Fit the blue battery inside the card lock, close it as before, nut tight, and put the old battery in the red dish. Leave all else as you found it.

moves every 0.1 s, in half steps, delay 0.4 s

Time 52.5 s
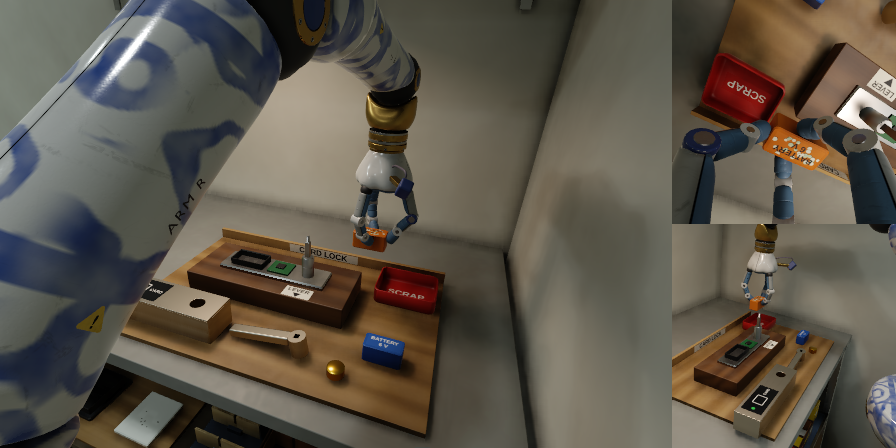C525 R525571388499600500405499532029t500478645i520511646m480510646e491495317

R506512499
hold
hold
Rm514496494
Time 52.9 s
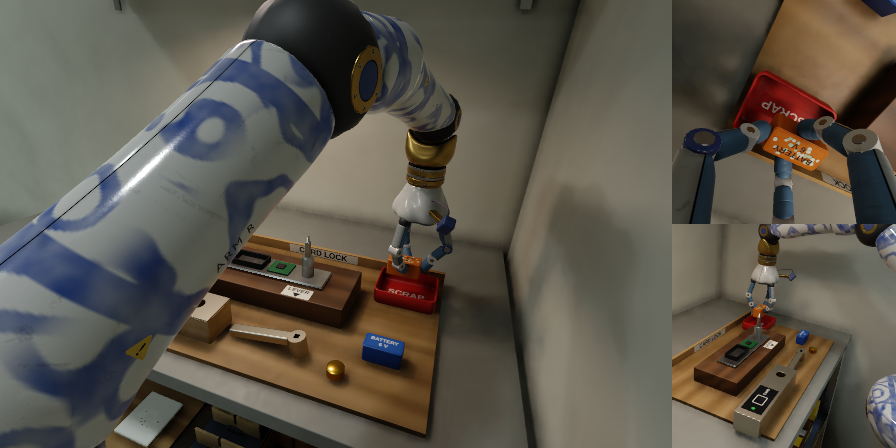C525 R536582387500600500405500532029t500478645i520511646m480511646e496502319

R500500500
R498514502502500500500
R497528503502500502500
R496534501
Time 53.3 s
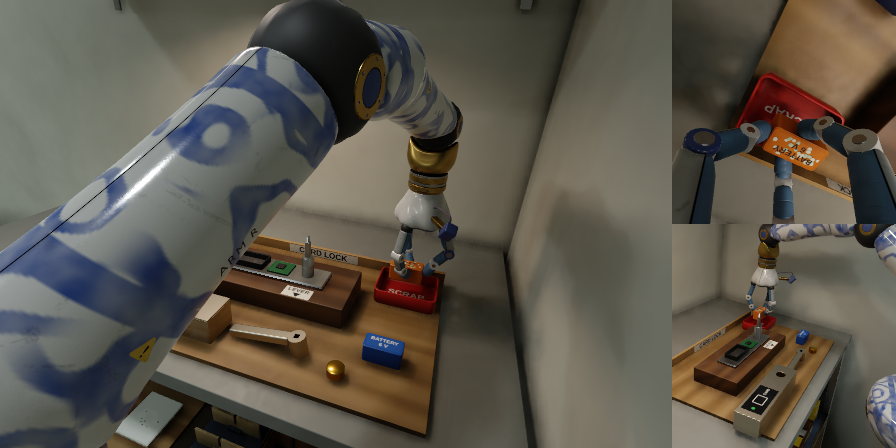C525 R537583387500600500405500532029t500478645i520511646m480511646e496502319

R498532500
R500522500
R500514500
hold
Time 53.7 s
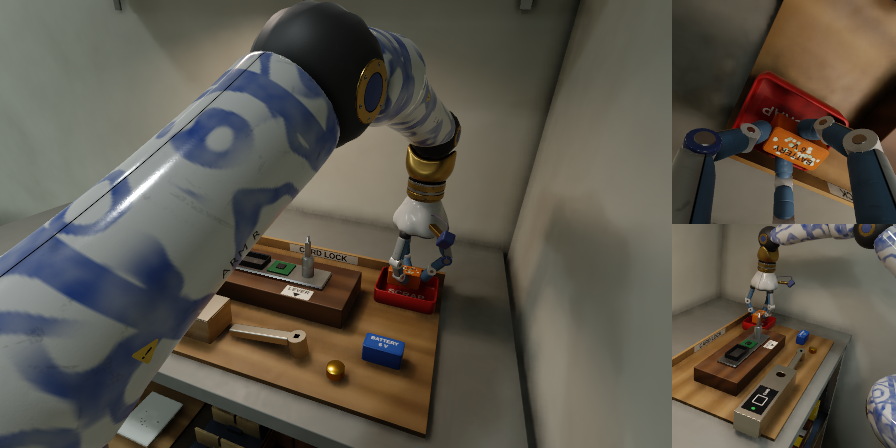C525 R536588387499600501405499532029t500478645i520511646m480511646e497503319

hold
hold
R500500500t500503499i493497498m507498498
R500502500t500501500i499500500m501500500
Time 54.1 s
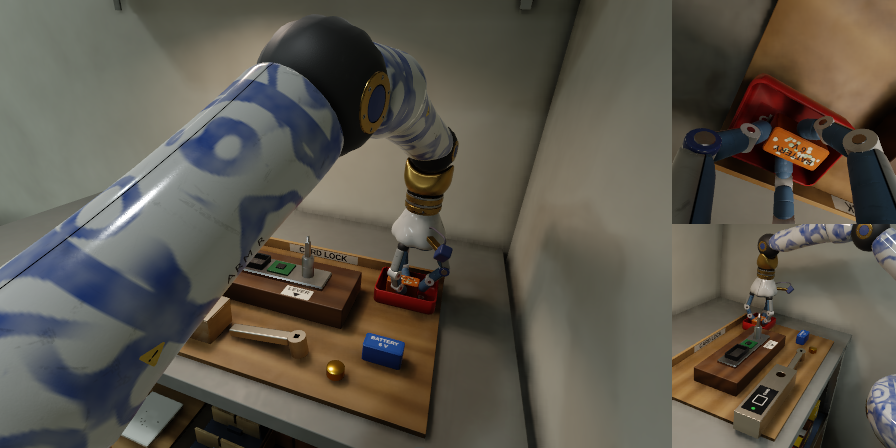C525 R536592387499600501405499532029t500478645i520511646m480511646e497504320

Rt500499500i501500500m499500500
Rt500498500i501501500m499501500
R500500500t500498500i501501500m499501500
R500494500t500497500i502501500m498502500
R500478500t500491501i508505500m492505500e491490498
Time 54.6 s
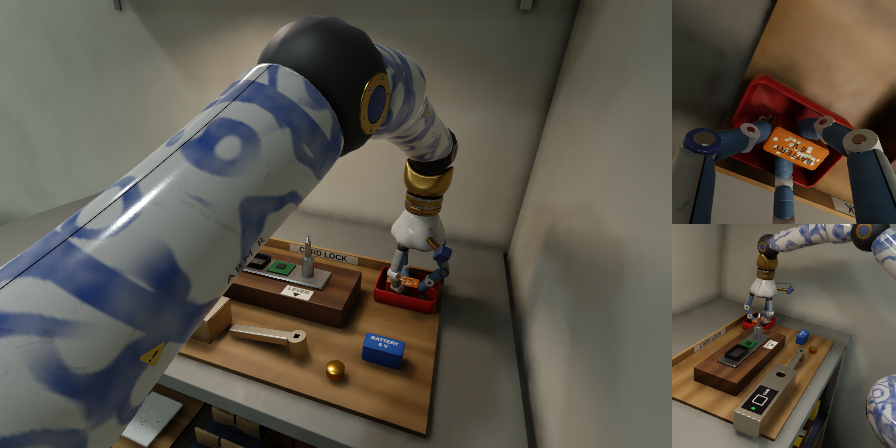C525 R536592387499600501405499532033t500477645i522512646m478512646e497504320

R499460494t500491501e488480492
R493446477t500493501e484460477
R484444455m497502500
R472460422
R464484397t500499500
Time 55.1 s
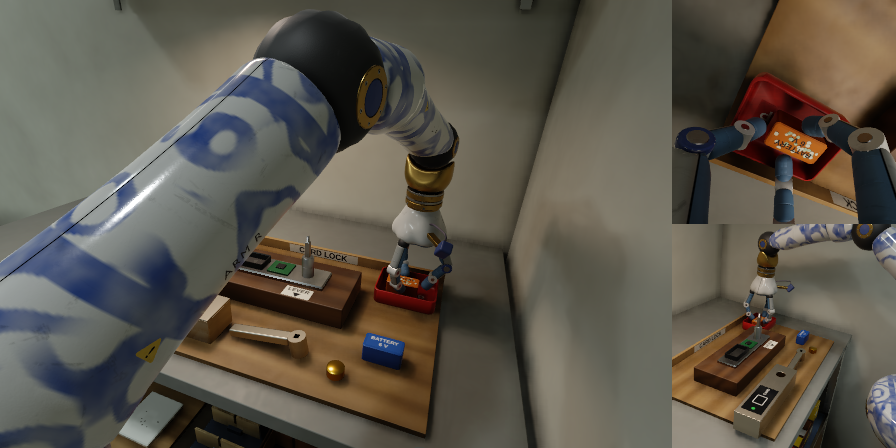C525 R536587387499600501405499532047t500469646i528516647m473516647e496502319

R460506388498500500500
R461520392
R467524411
R477524434496500501500
